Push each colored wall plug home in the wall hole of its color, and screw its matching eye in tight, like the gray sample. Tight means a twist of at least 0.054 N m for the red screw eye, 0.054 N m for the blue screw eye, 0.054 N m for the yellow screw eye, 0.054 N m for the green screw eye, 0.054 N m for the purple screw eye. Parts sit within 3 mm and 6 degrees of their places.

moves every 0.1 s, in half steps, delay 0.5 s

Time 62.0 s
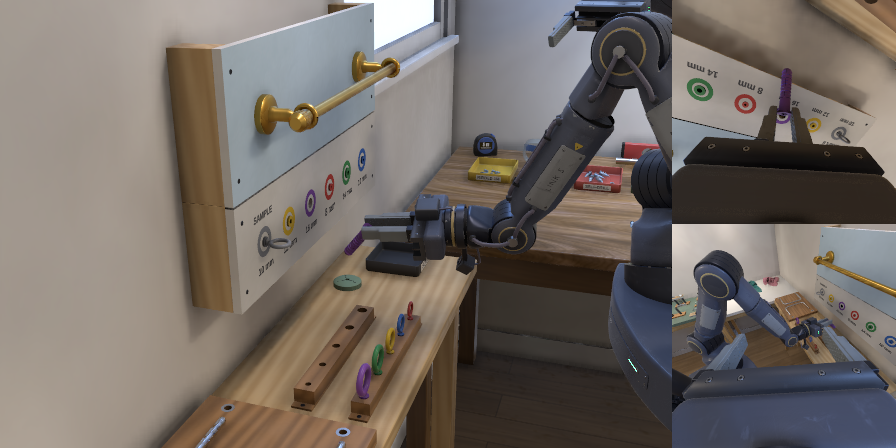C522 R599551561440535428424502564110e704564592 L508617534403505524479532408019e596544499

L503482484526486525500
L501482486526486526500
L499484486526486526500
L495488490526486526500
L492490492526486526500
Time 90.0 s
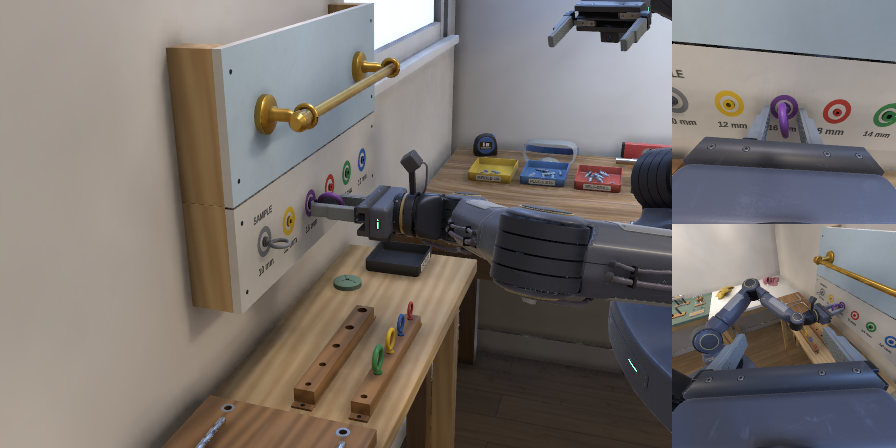C522 R599551561440535428424502564110e704564592 L490607535407500536536494593031e552588438

hold
L502498498457500519500
L502498500414500535500
L502498500394500542500
L502498500394500540500
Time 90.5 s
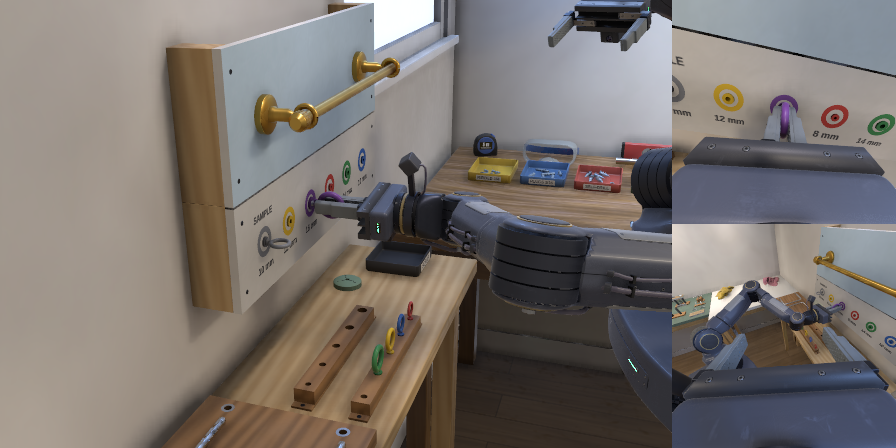C522 R599551561440535428424502564110e704564592 L490607535407500536536489593009e552591438

L502498500396502540500
L502498500394502540500
L502498500392500541500
L502500500394502540500
L502500500394502540500
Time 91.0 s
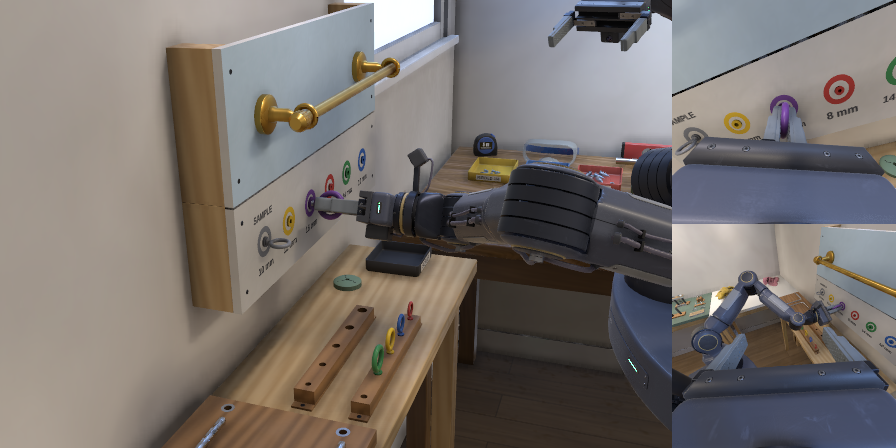C522 R599551561440535428424502564110e704564592 L490607535407500536529560575009e556573444

L502500500394500540500
L502500500394500540500
L502500500394500540500
L502500500394500538500
L502500500394500538500
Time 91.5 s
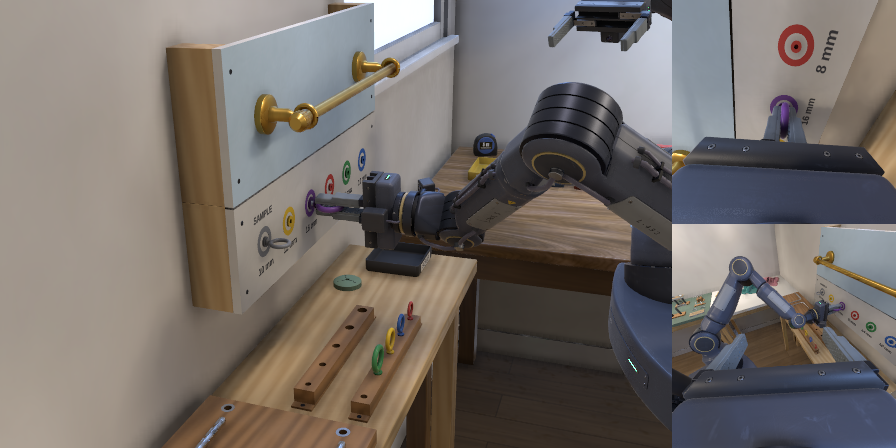C522 R599551561440535428424502564110e704564592 L489607535407500536496599488009e564557457

L502500500392500541500
L502500500394500540500
L502500500394500540500
L502500500394500540500
L502500498394500540500
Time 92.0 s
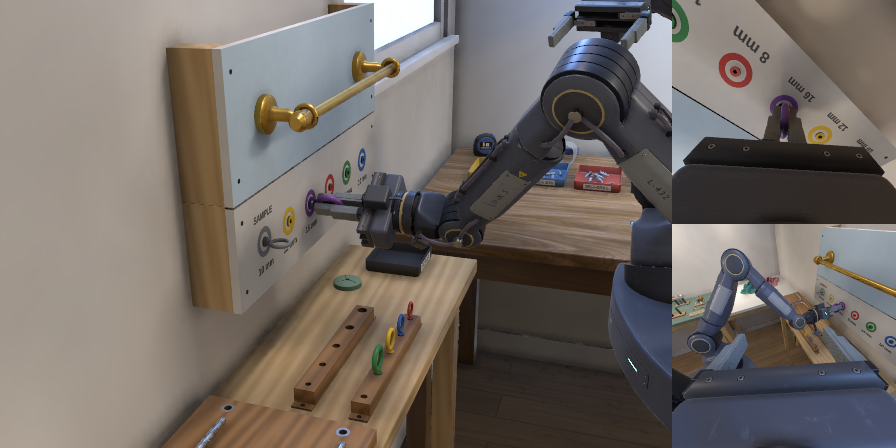C522 R599551561440535428424502564110e704564592 L489607535407500536469549418009e571550468

L502500498394500538500
L502500498394500540500
L502500498396500540500
L502500498396498540500
L502500498394498540500
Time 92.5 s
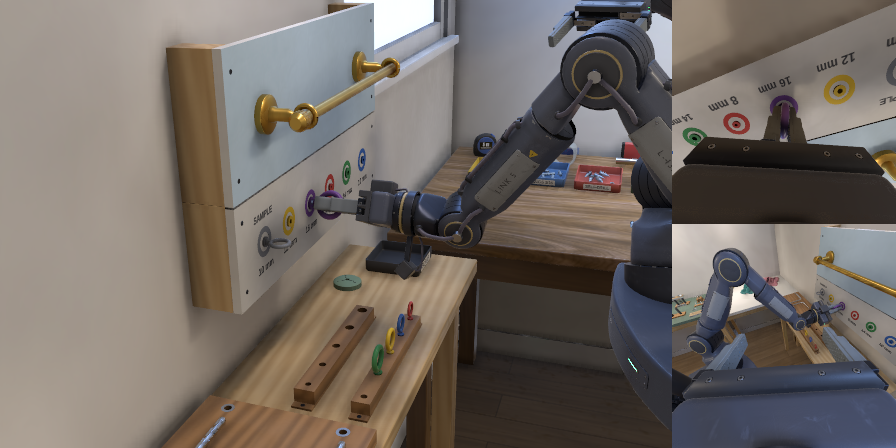C522 R599551561440535428424502564110e704564592 L489607535407500536469449420009e581546482

L502500498394500540500
L502500498394500540500
L502500498394500540500
L502500498396500540540
L502500498396500542540
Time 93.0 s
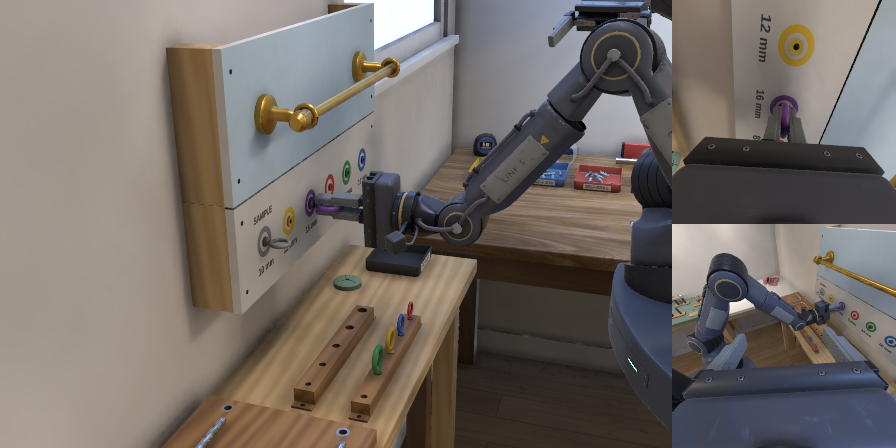C522 R599551561440535428424502564110e704564592 L489607535407500536504401511009e594548503

L502498498408500538540
L502498498480500507540
L500500498561500476530
L500500496602500462500
L500500498606500460500
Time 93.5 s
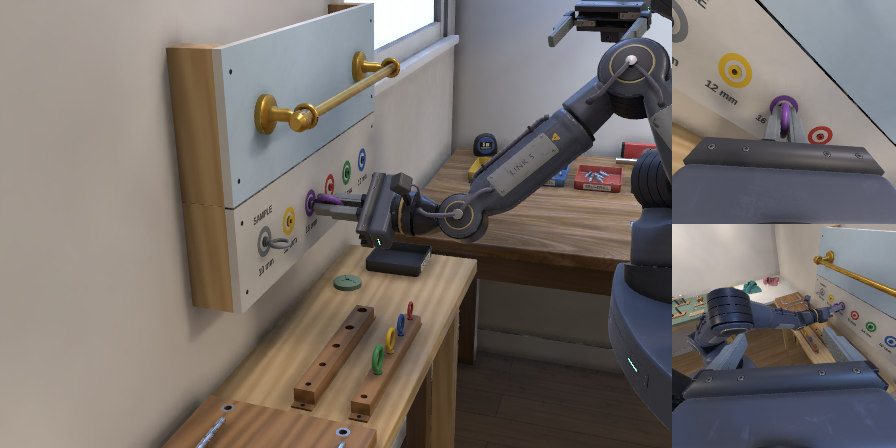C522 R599551561440535428424502564110e704564592 L489607535407500536531451581009e604557519

L502498498610500457500
L502498498606500460500
L502498498608500459500
L500498498604502460500
L500498498606502460500
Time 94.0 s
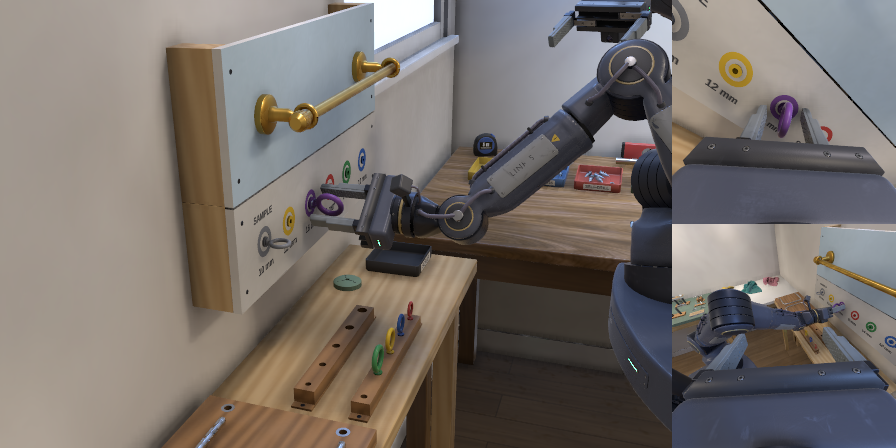C522 R599551561440535428424502564110e704564592 L489607535407500536524424561056e602555515

L502498498604500460500
L502498498608500459500
L502498498606502460500
L500500498608502459500
L502498498608502459500
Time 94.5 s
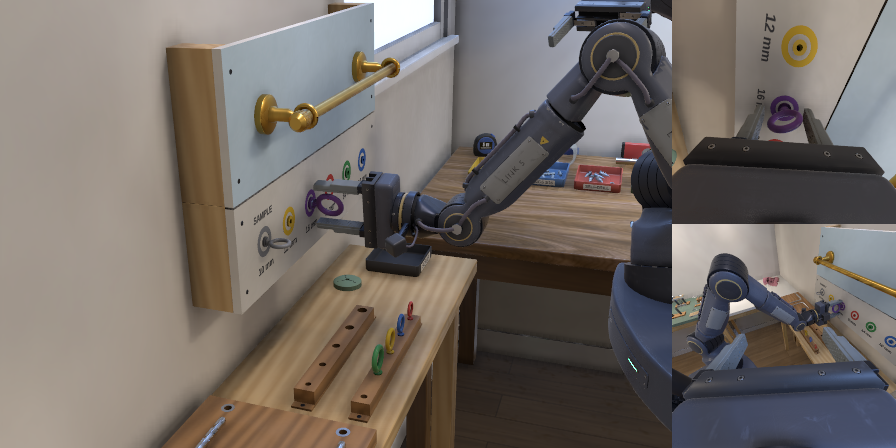C522 R599551561440535428424502564110e704564592 L489607535406500535492402479056e592547499

L502498498606500460500
L502498498606500460500
L500500498606502460500
L500500498606502460500
L502500498608500459500
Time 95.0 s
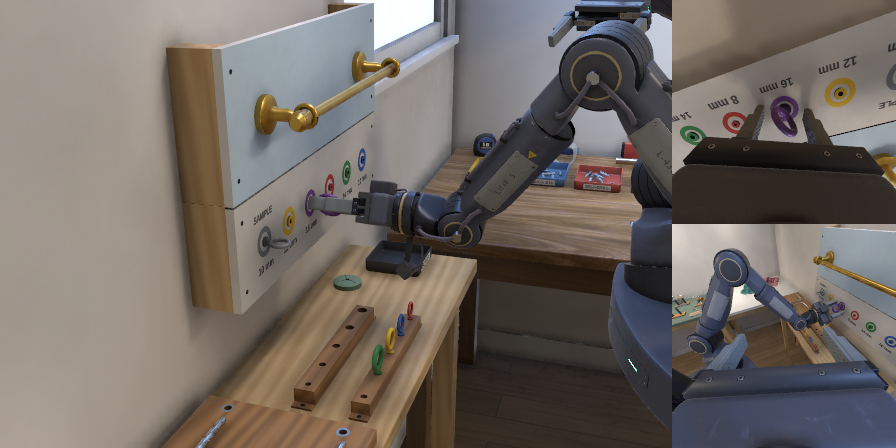C522 R599551561440535428424502564110e704564592 L489607535407500535466471411056e581546482

L502498498606500460500
L502498498606502460500
L502498498608502459500
L502500498606500460500
L502500498608500459500
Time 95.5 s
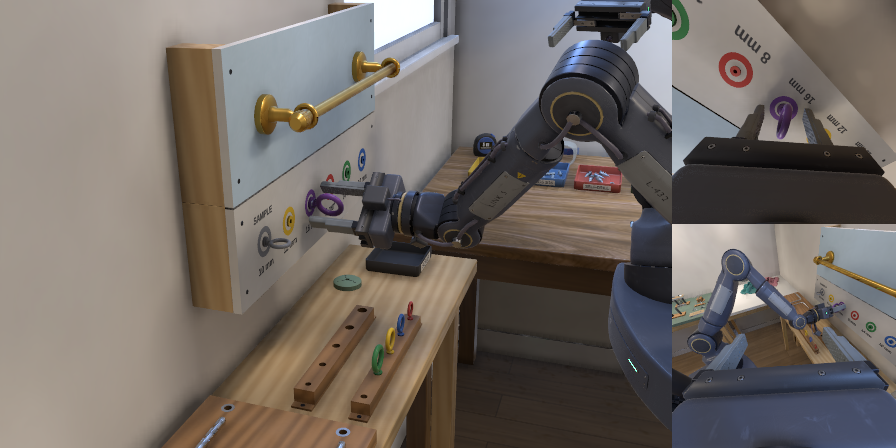C522 R599551561440535428424502564110e704564592 L489607535406500535477575438056e569552465

L502498498606500462500e465564450
L502498498608500459500
L502498498606500460500
L502498500606500462460
L502498500604500462460
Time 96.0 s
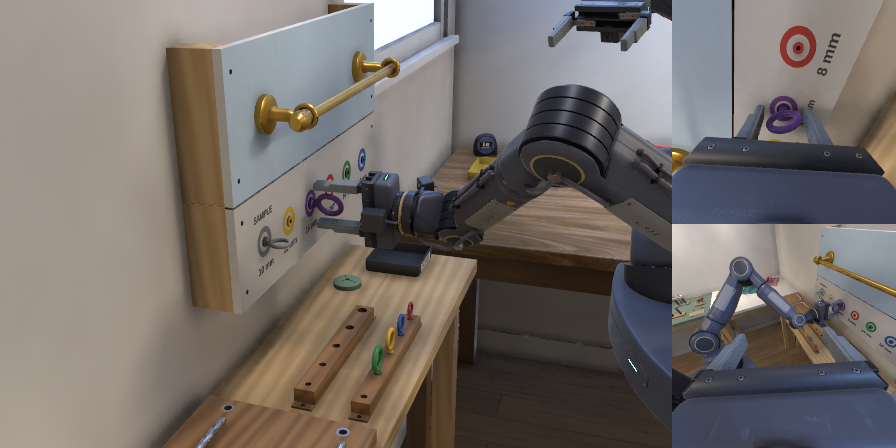C522 R599551561440535428424502564110e704564592 L489607535407501536508598520056e562560454

L500500498598500464460
L502498498563500478500
L502498498526500492460
L504496500504502500472
hold
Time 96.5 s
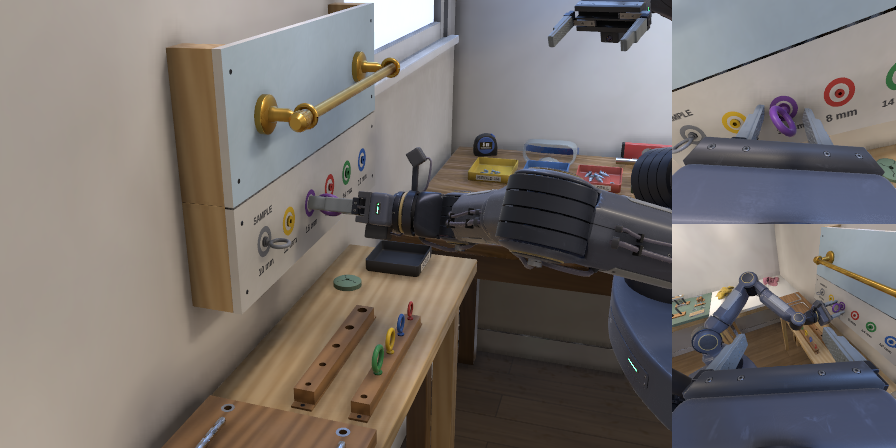C522 R599551561440535428424502564110e704564592 L489607535407500536534529589056e554579442

hold
hold
hold
hold
L502500498457500517500
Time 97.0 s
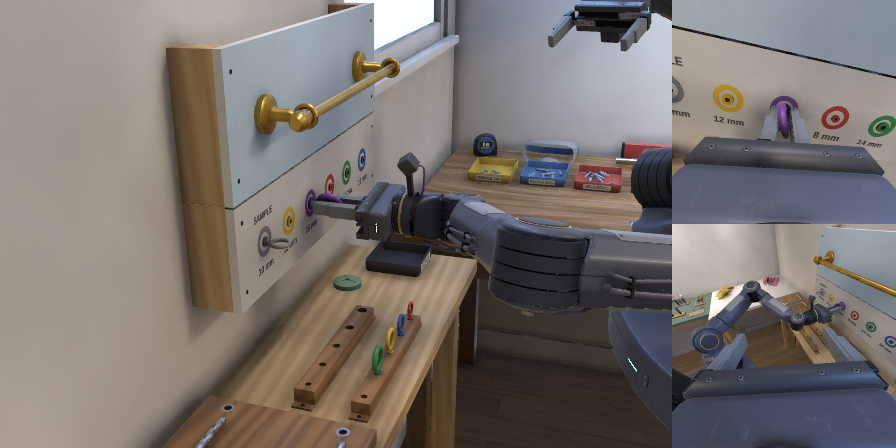C522 R599551561440535428424502564110e704564592 L489607535407500536536489593016e552591438

L502500500414500533500
L502500500394500540500
L502500500394500540500
L502500500394500540500
L502500500394500540500
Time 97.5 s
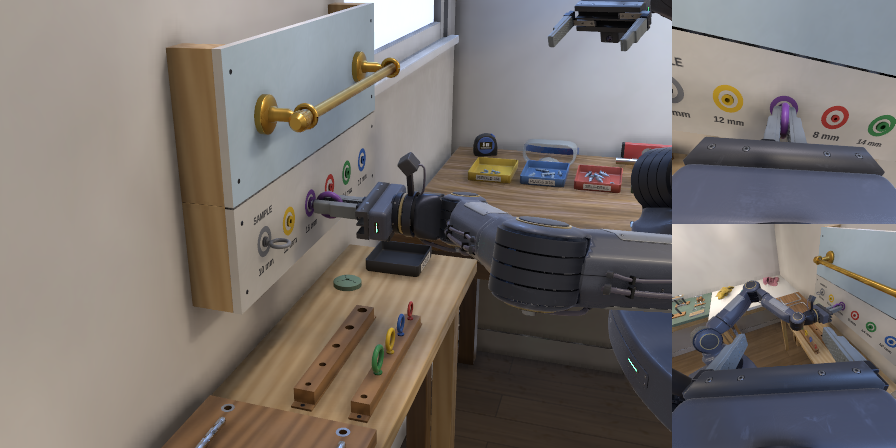C522 R599551561440535428424502564110e704564592 L489607535407500536536493593009e552591438

L502500500396500538500
L502500500394500540500
L502500500394500540500
L502500498392500541500
L502500500392500541500
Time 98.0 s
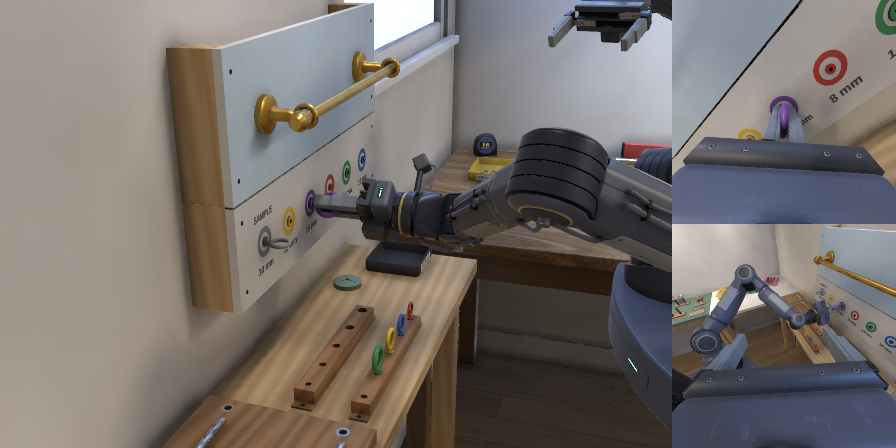C522 R599551561440535428424502564110e704564592 L489607535407500536517587546009e559566449

L502500500394500540500
L502500500396500540500
L502500500394500540500
L502500500392500541500
L502500500394500540500
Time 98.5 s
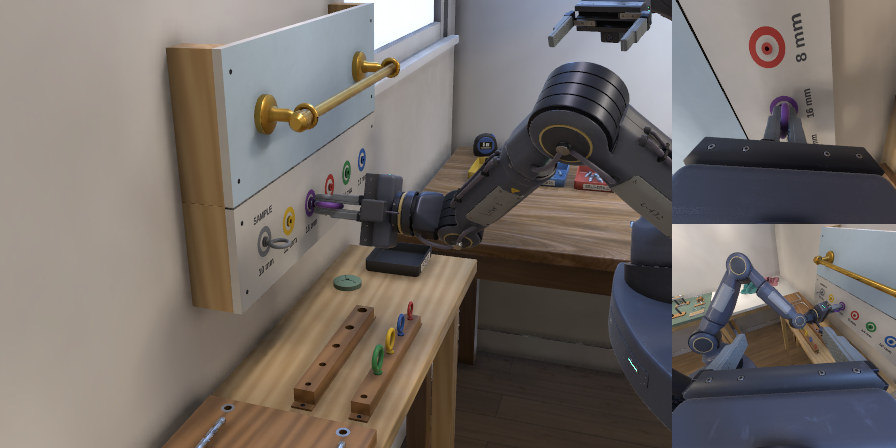C522 R599551561440535428424502564110e704564592 L489607535407500536485591460009e566555459

L502500500394500540500
L502500500394500540500
L502500500394500540500
L502500500394500540500
L502500500394500540500
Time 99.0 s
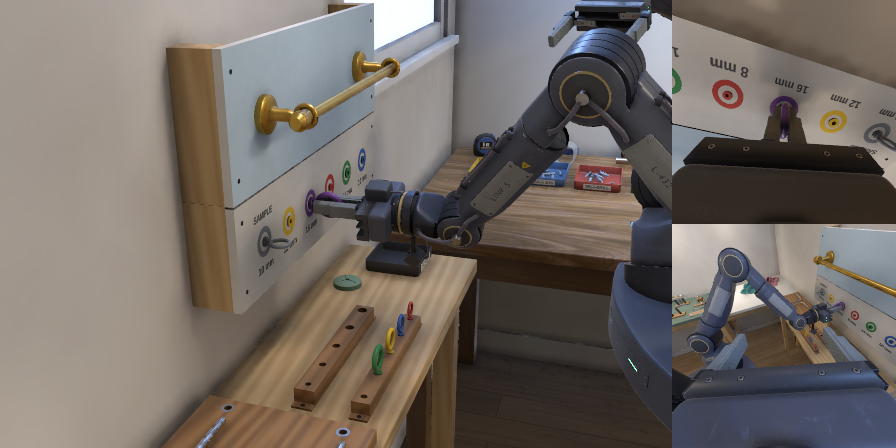C522 R599551561440535428424502564110e704564592 L489607535407500536464509407009e575548473

L502500500394500540500
L502500500392500543500
L502500500394500540500
L502500500394500540500
L502500500392502541500
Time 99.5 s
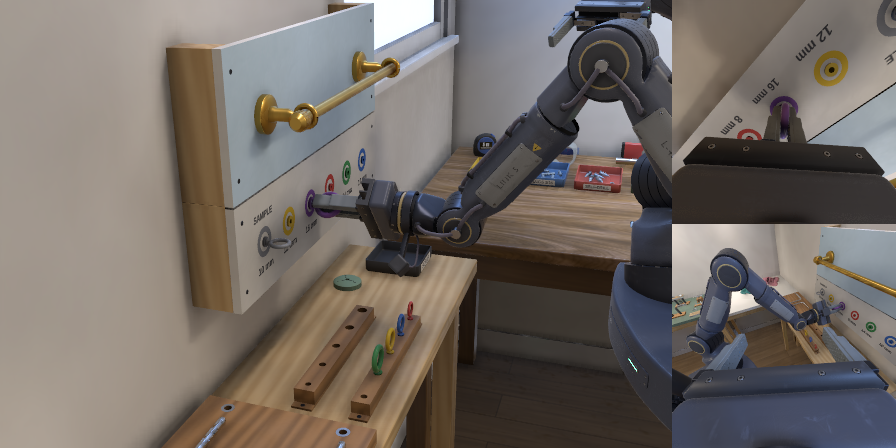C522 R599551561440535428424502564110e704564592 L489607535406500535482413454009e587546492

L502500500394500540500
L502500500394500540540
L502500500392502541540
L502500500410502536540
L502500500480500507540
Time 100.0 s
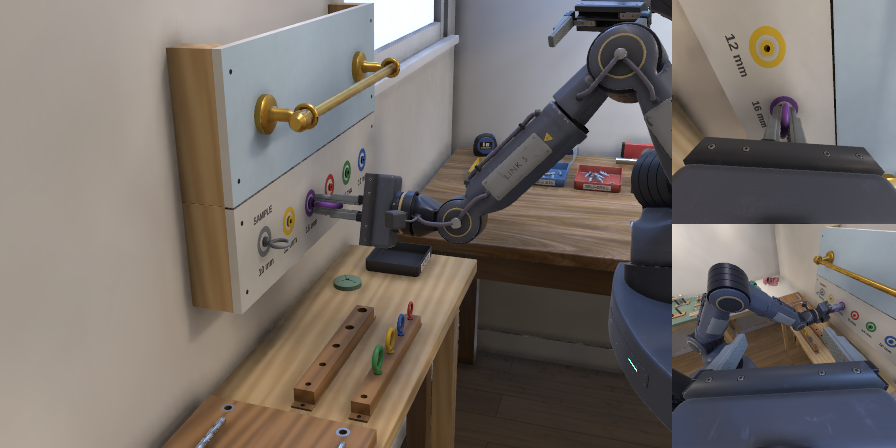C522 R599551561440535428424502564110e704564592 L489607535407500536518414548009e599552511

L500502498559500476540e473454458
L500500494600500462500
L500500496608500459500
L502498500610500457500
L502498500606500460500
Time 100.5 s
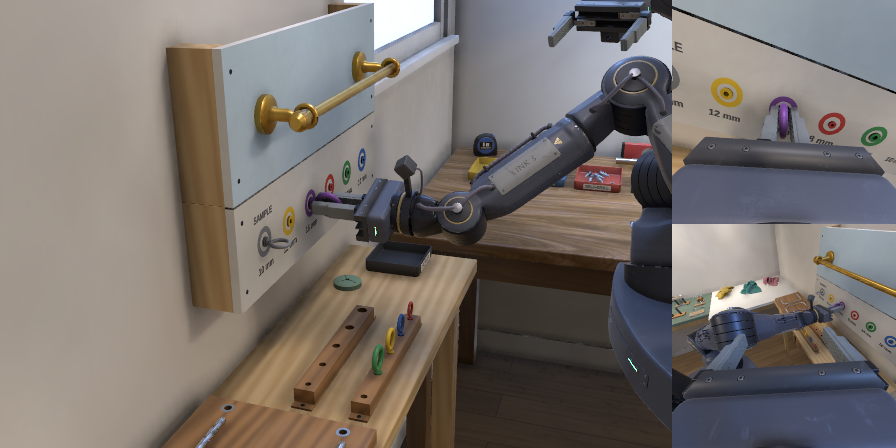C522 R599551561440535428424502564110e704564592 L489607536407500536535475590030e609565526

L500498498606500460500
L500500498606502460500
L502498498606502460500
L502498498604502460500
L502498498604500460500
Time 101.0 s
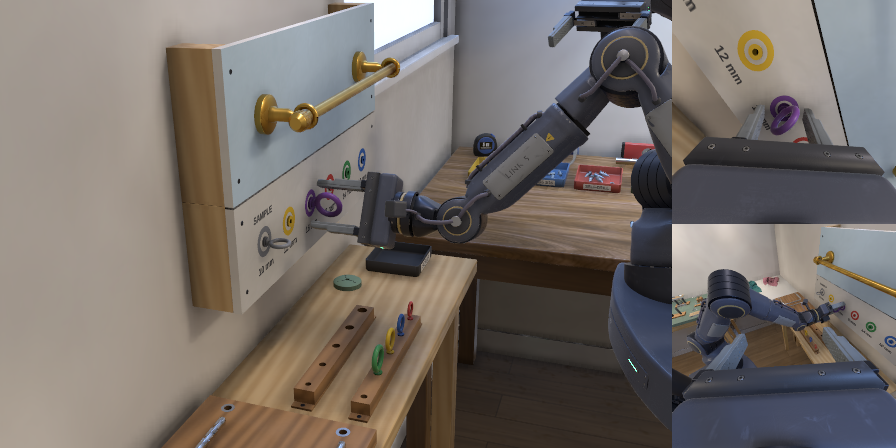C522 R599551561440535428424502564110e704564592 L489607536406500535514408537056e599552511

L500498496606500460500
L502500498606500460500
L502500498606502460500
L502498498606502460500
L500498496606500460500
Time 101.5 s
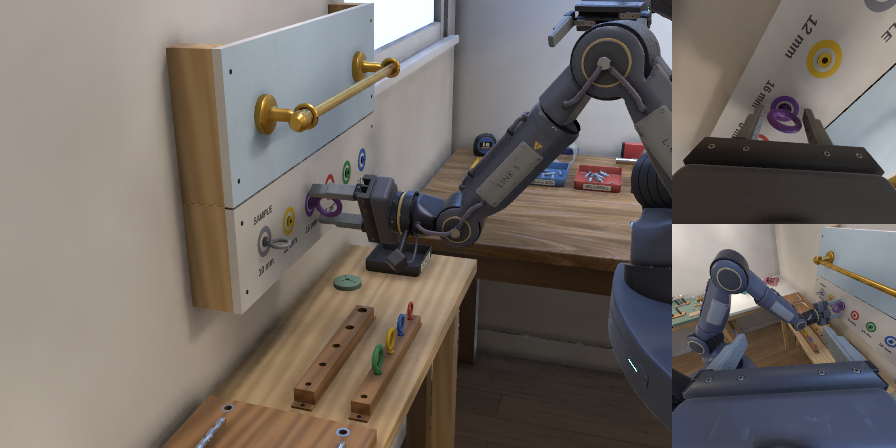C522 R599551561440535428424502564110e704564592 L489607535407500536479420444056e587546492

L502500498608500459500
L502500498608500459500
L502500498606502460500
L502498498606502460500
L502498498604500460500
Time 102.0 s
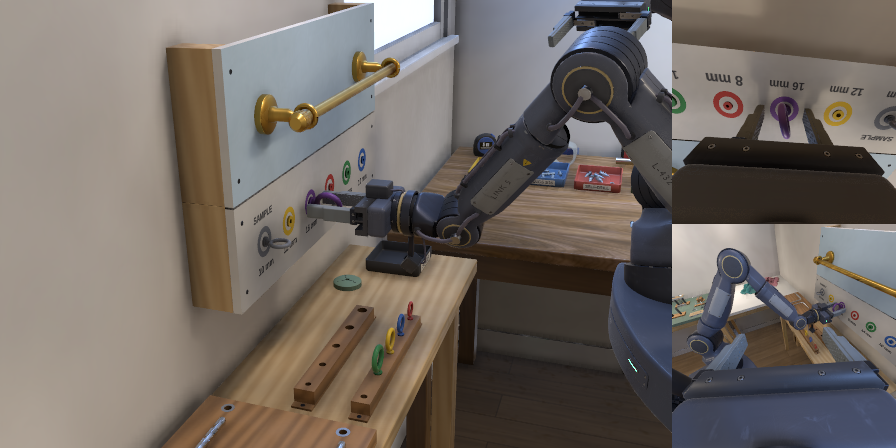C522 R599551561440535428424502564110e704564592 L489607535406500535465522409056e574548473

L502498500606500460500
L500500500606500462500
L500498498608500461500
L502498498608500459500
L502498498604500460500
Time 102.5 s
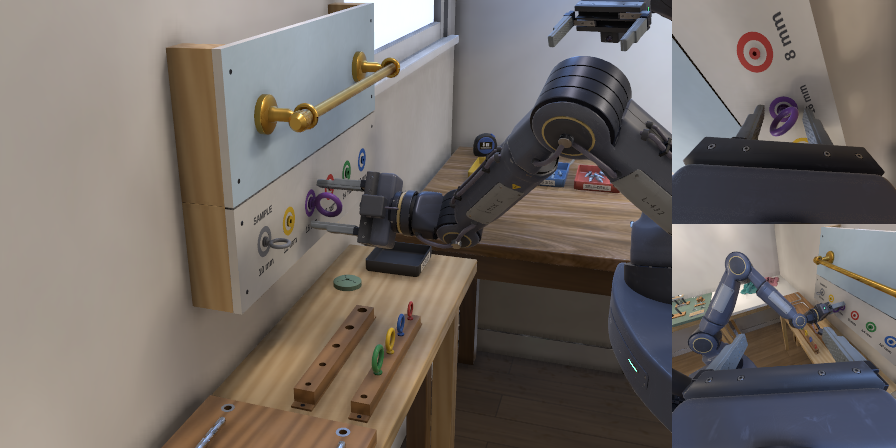C522 R599551561440535428424502564110e704564592 L489607535407501536487592463056e567554461

L502500498608502459500
L502500498606500462460
L502498498606500460460
L502498500600500462460
L502498498563500478500
